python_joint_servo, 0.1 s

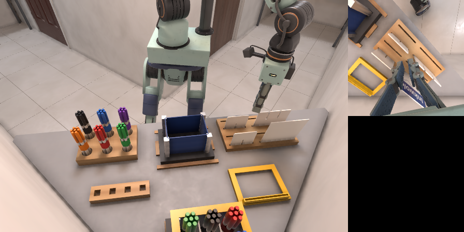R joints -33 27 16 107 -9 48 -22, 361 332 151, 0 0 -100, -96 26 0, 13. Torso joints 362. Base. Camera 887 119 625, -68 -9 -73, -13 99 0
arm.servo_j([-0.568, 0.472, 0.272, 1.861, -0.165, 0.833, -0.379])
arm.gripper.move(0.013)
torso.move(0.362)
base.move(0.000, 0.000, 0.000)

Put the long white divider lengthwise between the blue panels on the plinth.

arm.servo_j([-0.593, 0.504, 0.312, 1.825, -0.198, 0.845, -0.460])
